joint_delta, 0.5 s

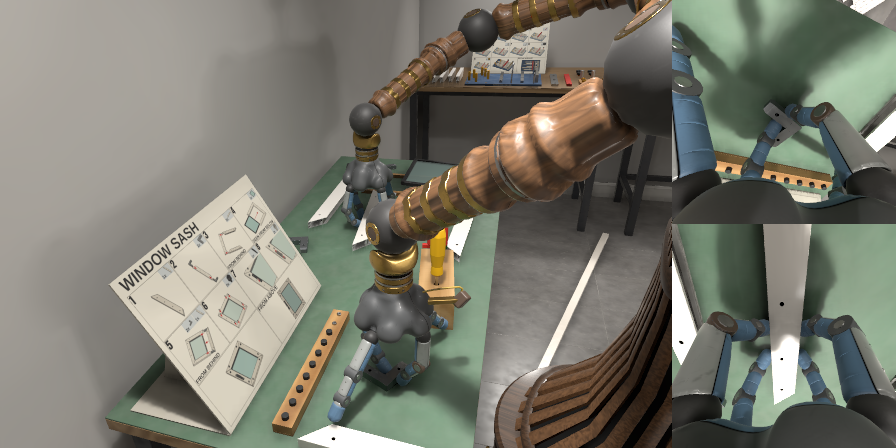R joints 7 74 -109 72 78 -68 -84, 680 84 17, 1 -2 -100, -90 44 -2, 51, tips 0 -36 177, 35 3 178, 2 35 177, -34 -2 177. L joints 96 88 -132 115 67 -53 14, 369 583 19, 0 1 -100, -97 23 1, 15, tips 0 16 180, 144 0 159, 0 -18 180, -146 0 157. Torso joints 468. Base. Camera 83 1179 653, 48 -75 -46, -85 -52 -6

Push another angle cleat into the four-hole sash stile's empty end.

R498502498501498497503485t502513494i481486490m486483492r515513493 L505519514519517492494485t500486491i486500510m500520487r514500511
